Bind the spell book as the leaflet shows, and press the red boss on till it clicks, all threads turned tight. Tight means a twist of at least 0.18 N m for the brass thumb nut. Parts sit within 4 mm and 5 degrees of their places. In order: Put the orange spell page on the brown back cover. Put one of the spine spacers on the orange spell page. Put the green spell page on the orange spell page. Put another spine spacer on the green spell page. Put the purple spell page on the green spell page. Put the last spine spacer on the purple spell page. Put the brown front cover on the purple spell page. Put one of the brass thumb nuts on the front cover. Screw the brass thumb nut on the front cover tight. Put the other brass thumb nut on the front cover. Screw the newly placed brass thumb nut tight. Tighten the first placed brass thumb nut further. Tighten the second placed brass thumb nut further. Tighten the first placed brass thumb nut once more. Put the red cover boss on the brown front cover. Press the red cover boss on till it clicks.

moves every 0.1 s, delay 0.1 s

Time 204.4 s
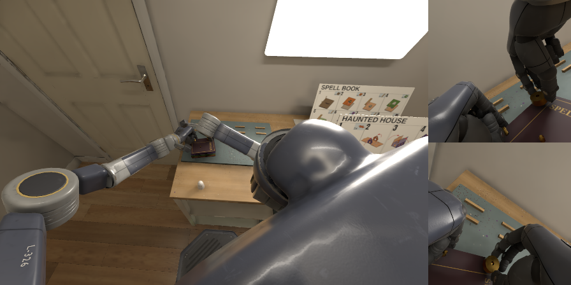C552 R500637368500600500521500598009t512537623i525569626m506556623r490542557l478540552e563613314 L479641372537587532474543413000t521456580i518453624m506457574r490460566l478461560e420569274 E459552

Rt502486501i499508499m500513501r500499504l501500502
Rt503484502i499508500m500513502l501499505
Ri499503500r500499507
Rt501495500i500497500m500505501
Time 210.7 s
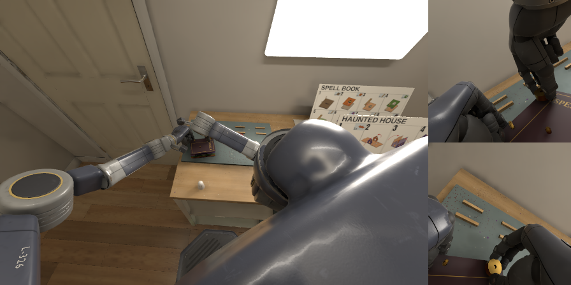C552 R497637369500600500529500596011t512534624i525562626m506559625r490542558l478541553e559613317 L476641371537587532474543413000t521456580i518453624m506457574r490460566l478461560e418569274 E459552

R500500499500504500500r500499503l501499503
R500500499500508499500m500501500r500499503e493498507
R500500499500510499500t503501500i498498500r500499503l501499503
R500500500500510500500
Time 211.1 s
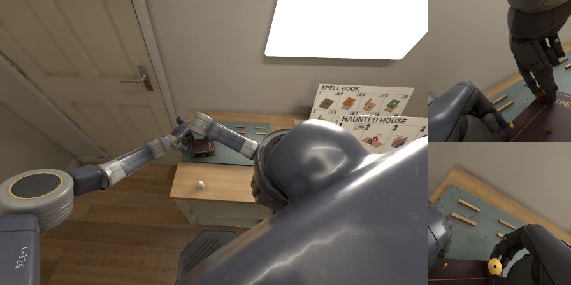C552 R497637369500600500538500592015t513532624i525563626m506561625r490541562l478540556e557612319 L476641371537587532474543413000t521456580i518453624m506457574r490460566l478461560e418569274 E459552

R500500499500507500500r500500502
Rl501500501
Rt501502500m501499500
Rr500500501
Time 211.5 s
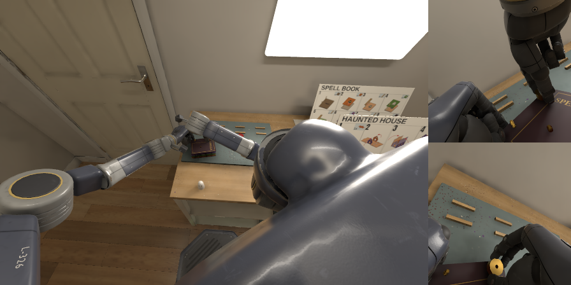C552 R497637369500600500544500590014t515532624i524562626m506562625r490541564l479539558e555612319 L476641371537587532474543413000t521456580i518453624m506457574r490460566l478461560e418569274 E459552

Ri500496499m501498500
R501499499m500499500
Rt500497500i500501500m500503500l500500501
R500499499t500493500i500507500m500508500r500500501
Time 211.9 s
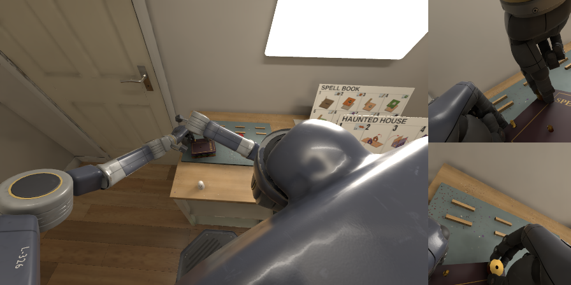C552 R498637369500600500544500590014t515532625i524561625m506561625r490540565l479539558e555612319 L476641371537587532474543413000t521456580i518453624m506457574r490460566l478461560e418569273 E459552

Rt500491500i500510500m500510500l500500502
Ri499508500r500500501
hold
hold
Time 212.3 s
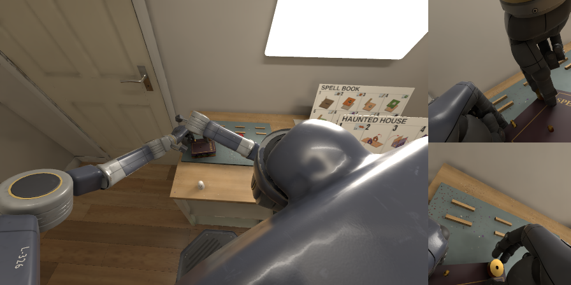C552 R497637369500600500544500590032t515523625i523571626m506571625r490540566l479539560e555612319 L476641371537587532474543413000t521456580i518453624m506457574r490460566l478461560e418569273 E459552

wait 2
R499499499
R499499499500493500500
R500499499500475500500e524496491
R501499499500459500500
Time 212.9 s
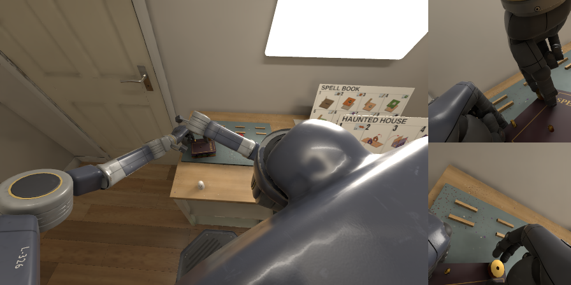C552 R497638369500600499528500596032t515523625i523571626m506571625r490540566l479539560e560612317 L476641371537587532474543413000t521456580i518453624m506457574r490460566l478461560e418569273 E459552

R502499499500454500500e543489483
R501499498500453501500
R500499498500453501500e538479490
R500499499500453501500
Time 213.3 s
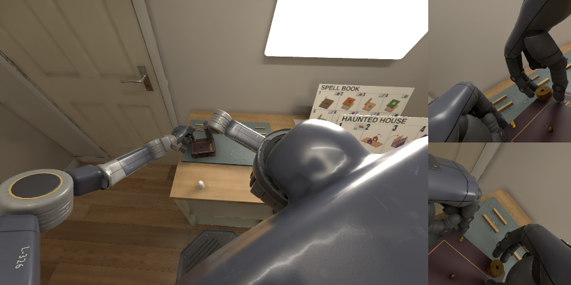C552 R497637369501600499460501592032t515523625i523571626m506571625r490540566l479539560e576605311 L476641371537587532474543413000t521456580i518453624m506457574r490460566l478461560e418569274 E459552

R501499500500453501500
R501499500501460501500
R501498500501479501500
R500498499500494501500
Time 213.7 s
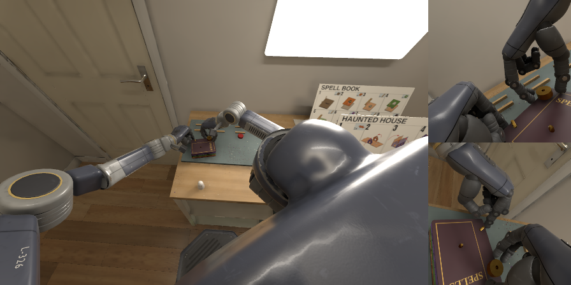C552 R498637369500600500419500558032t515523625i523571626m506571625r490540566l479539560e584596312 L476641371537587532474543413000t521456580i518453624m506457574r490460566l478461560e418569273 E459552

hold
hold
R500500498t500507500i500494500m500495500
R501501497
Ri500494500
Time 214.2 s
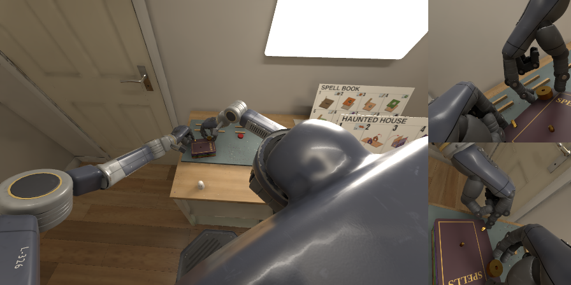C552 R498637369500600500418500558027t515526625i523568626m506569625r490540566l479540560e584596312 L476641371537587532474543413000t521456580i518453624m506457574r490460566l478461560e418569273 E459552

Rt500505500i500494500m500495500
Rm500495500
Rt500503499i500497499m500499500l500500499
Rt501513496i499492497m500495498r500500498l500500498
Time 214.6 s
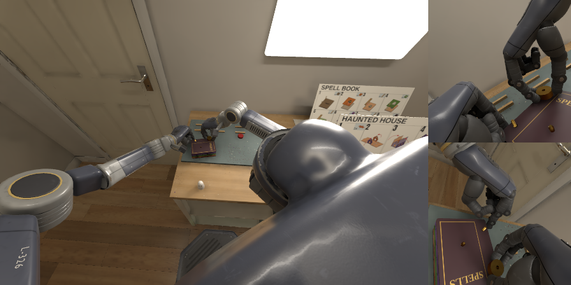C552 R498637369500600500418500558017t515531625i524564626m506563625r490540566l479539560e584596312 L476641371537587532474543413000t521456580i518453624m506457574r490460566l478461560e418569274 E459552

R500500498500501500500t502520493i498489496m500492496r500500497l500500497
R500499499500507500500t501516495m500492497
R500499499500513500500r500500497l501500497
R499499499500515500500t502508498i499494499m500497499r500500497e496505499
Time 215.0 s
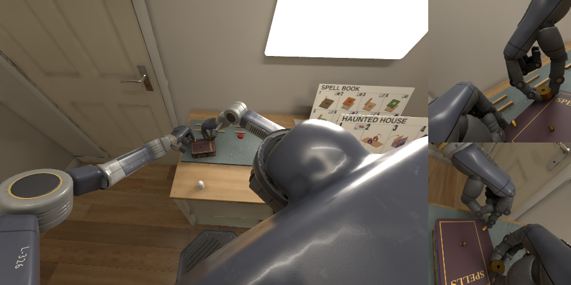C552 R498637369500600500422500563009t515536623i524560625m505561624r490540563l478540557e584598311 L476641371537587532474543413000t521456580i518453624m506457574r490460566l478461560e418569273 E459552

R499500499501516500500l501501498
R500500499501517500500i498495499r500500497l500500498
R500501498500517500500t501506499i498495499l500500498
R500501499500516500500t500503499i498496499m501497499r499500497l500500498
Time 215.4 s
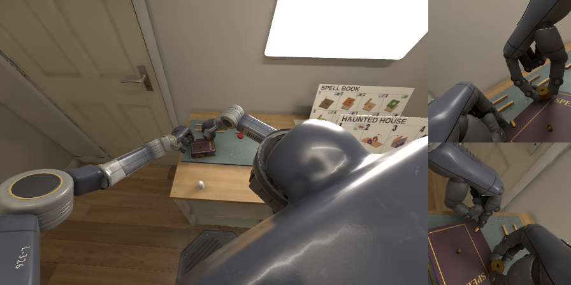C552 R498637369500600500440500580010t515537623i525561626m505562625r491540560l479540555e581602310 L476641371537587532474543413000t521456580i518453624m506457574r490460566l478461560e418569274 E459552

R500501499500515500500t500501500i498497499m501498500r499501498l500501498
R500501499500510500500t500501500r499502499l500501499
Rt501500500i498498499m501499500r500501501l501500501
Rt501500500r500500503l501500502
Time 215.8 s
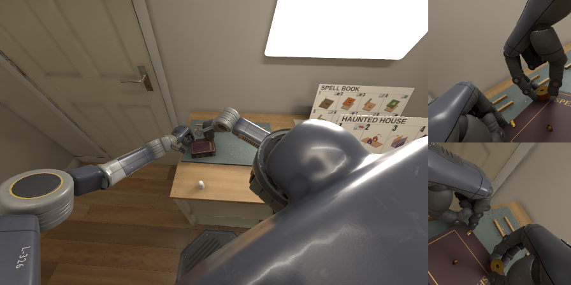C552 R498637369499600500455500589013t515534624i525562626m505563625r490541558l478541553e578604310 L476641371537587532474543413000t521456580i518453624m506457574r490460566l478461560e418569274 E459552

R500501499500500499500r500500503l501499503
Rt500501500r500500503
Rt500503499
R500501498500501500500t500504499i499497499m501498499
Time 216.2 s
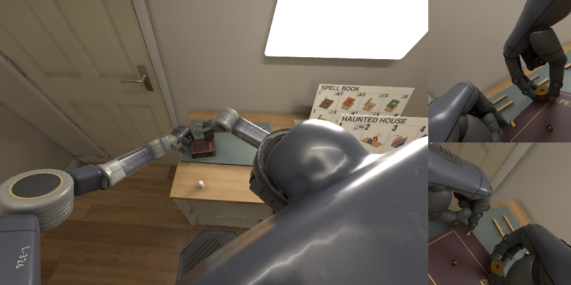C552 R498637369500600500455500589014t515533624i524562625m506563625r490541561l478540556e578604310 L476641371537587532474543413000t521456580i518453624m506457574r490460566l478461560e418569274 E459552

R500501498500506500500e497502502
R500500499500512500500t500504499i499496499r500500499
R500500499500514500500t501506499i498495499m500497499r500500498l501501499
R500501499500514499500t501508498i498494499m500496499r500500497l501501498
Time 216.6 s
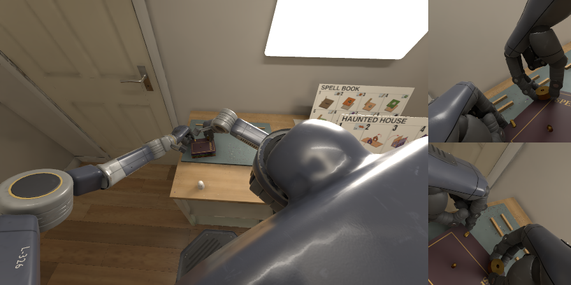C552 R498637369499600500466500594013t514534624i525562625m506563625r490541562l478540556e576606311 L476641371537587532474543413000t521456580i518453624m506457574r490460566l478461560e418569274 E459552

R500501499500509499500t502507498i498495499
Rt502505499i498496499m501497499r500501498l500501498
R501501499t503503499i498498499m501498499
Rt503502500i498499500r499500500l501500500
